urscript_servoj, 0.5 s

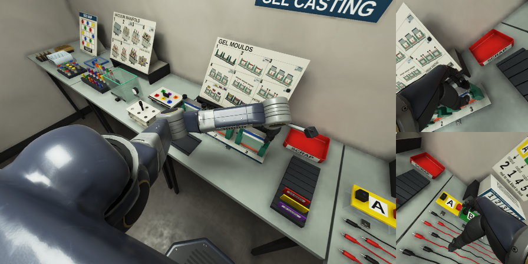R joints 80 66 -63 111 62 -87 17, 452 -357 205, 0 -1 -100, 100 0 0, 96, tips 15 -12 123, 21 106 124, 4 106 125, -13 107 122, -28 104 102. L joints 21 66 -72 87 32 -86 57, 581 66 131, 1 1 -100, -100 -3 -1, 33, tips 15 -25 124, 23 -77 126, 6 -69 125, -10 -40 66, -21 -39 59. Torso joints 558. Base. Head 37 49. Camera 96 51 616, 52 40 -75, 60 -80 0
servoj([1.4012, 1.1500, -1.1010, 1.9410, 1.0784, -1.5199, 0.2993]) # right
rq_move(0) # right
set_thumb([0.015, -0.012, 0.123]) # right
set_index([0.021, 0.106, 0.124]) # right
set_middle([0.004, 0.106, 0.125]) # right
set_ring([-0.013, 0.107, 0.122]) # right
set_little([-0.028, 0.104, 0.102]) # right
servoj([0.3698, 1.1566, -1.2512, 1.5134, 0.5590, -1.4945, 0.9883]) # left
rq_move(167) # left
set_thumb([0.015, -0.025, 0.124]) # left
set_index([0.023, -0.077, 0.126]) # left
set_middle([0.006, -0.069, 0.125]) # left
set_ring([-0.010, -0.040, 0.066]) # left
set_little([-0.021, -0.039, 0.059]) # left
set_torso([0.558])
set_base([0.000, 0.000, 0.0000])
set_head([0.6473, 0.8503])

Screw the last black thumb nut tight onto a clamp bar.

servoj([1.4006, 1.1511, -1.1002, 1.9412, 1.0790, -1.5209, 0.3005]) # right
servoj([0.3408, 1.1673, -1.2318, 1.4463, 0.5767, -1.4627, 0.9485]) # left
rq_move(179) # left
set_thumb([0.015, -0.024, 0.124]) # left
set_index([0.024, -0.068, 0.125]) # left
set_middle([0.006, -0.069, 0.126]) # left
set_little([-0.021, -0.039, 0.060]) # left
set_base([0.000, 0.000, -0.0020])
